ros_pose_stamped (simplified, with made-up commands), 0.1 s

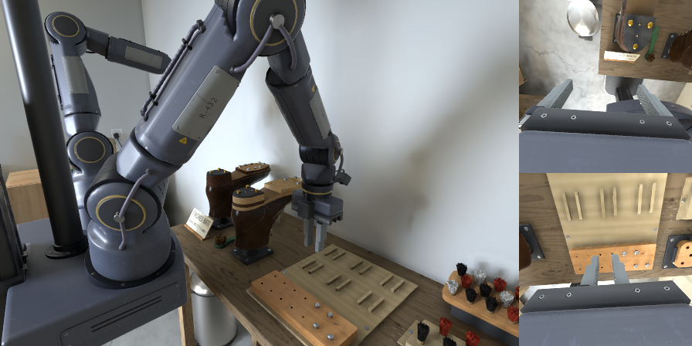R 415 -308 144, 0 0 -100, -1 -100 0, 21. L 363 257 341, 0 0 -100, 0 -100 0, 110. Base. Camera -43 -671 473, 61 75 -27, 78 -63 0
right_pose: {position: {x: 0.4153, y: -0.3078, z: 0.1442}, orientation: {x: -1.000, y: 0.004, z: -0.001, w: 0.001}}
right_gripper: {position: 0.0215}
left_pose: {position: {x: 0.3632, y: 0.2575, z: 0.3405}, orientation: {x: 1.000, y: 0.000, z: -0.001, w: 0.000}}
left_gripper: {position: 0.1100}
base: {forward: 0.0000, left: 0.0000, turn_left: 0.000}

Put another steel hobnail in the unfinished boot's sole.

right_pose: {position: {x: 0.3905, y: -0.3387, z: 0.1146}, orientation: {x: -1.000, y: 0.004, z: 0.000, w: 0.000}}
left_pose: {position: {x: 0.3632, y: 0.2572, z: 0.3407}, orientation: {x: 1.000, y: 0.000, z: -0.001, w: 0.000}}
base: {forward: -0.0002, left: -0.0001, turn_left: 0.000}
